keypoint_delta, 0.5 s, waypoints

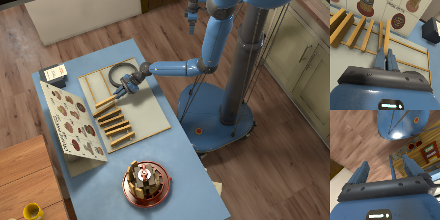R 131 1446 1423, 0 100 0, -7 0 -100, 94. L -281 1492 974, -74 58 -33, -51 -17 85, 10. Base. Camera 2355, -2 86 51, 100 2 0

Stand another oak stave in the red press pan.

R500500500 L532436388510508492508524531 B500500500
